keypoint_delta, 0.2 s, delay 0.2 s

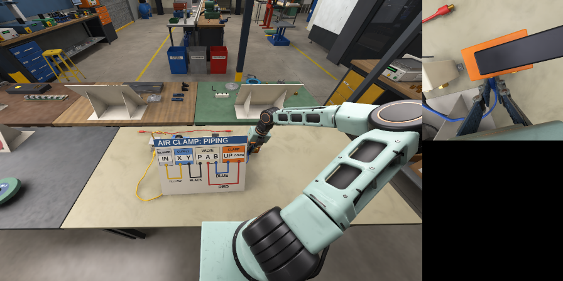R 218 667 498, -14 99 5, 99 14 1, 14. Base. Head 0 49. Camera 729, 0 75 66, 100 0 0

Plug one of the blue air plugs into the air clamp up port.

R500499500487498499513502500 B499500500 E500500
